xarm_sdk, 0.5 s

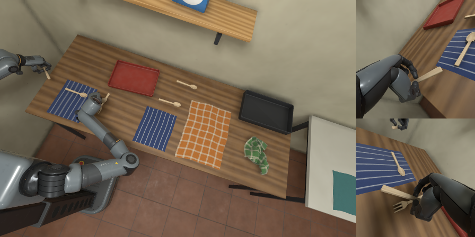R 517 -95 72, 0 0 -100, 85 52 0, 0, tips 17 33 107, 25 54 109, 6 45 65, -13 42 58. L 641 288 87, 0 -1 -100, -86 51 -1, 0, tips 17 -33 108, 25 -54 109, 6 -44 65, -13 -42 58. Base. Camera 168 -585 1146, 35 -2 -94, 24 -96 11
right.set_servo_cartesian([517.2, -95.3, 71.9, 180.0, 0.1, 121.4])
right.set_gripper_position(2)
right.move_thumb(17.2, 32.6, 107.2)
right.move_index(24.5, 53.9, 109.1)
right.move_middle(5.6, 44.6, 65.5)
right.move_ring(-13.5, 42.1, 58.4)
left.set_servo_cartesian([640.8, 288.1, 87.4, -179.6, -0.5, -120.5])
left.set_gripper_position(0)
left.move_thumb(16.7, -32.7, 107.7)
left.move_index(24.5, -53.7, 108.7)
left.move_middle(5.6, -44.1, 65.0)
left.move_ring(-13.4, -41.9, 57.6)
base.move(0.0, 0.0, 0.0)

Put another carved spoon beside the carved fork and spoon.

right.set_servo_cartesian([542.7, -19.2, 71.4, 179.6, 0.0, 101.5])
right.set_gripper_position(0)
right.move_thumb(18.2, 36.1, 106.0)
right.move_index(24.6, 50.6, 107.4)
right.move_middle(5.6, 44.7, 65.5)
right.move_ring(-13.2, 41.4, 58.9)
left.set_servo_cartesian([640.9, 288.2, 87.3, -179.5, -0.6, -120.5])
left.move_thumb(18.2, -37.0, 105.9)
left.move_index(24.5, -50.9, 107.1)
left.move_middle(5.6, -44.1, 64.9)
left.move_ring(-13.4, -41.9, 58.0)
base.move(0.1, 0.0, 0.0)
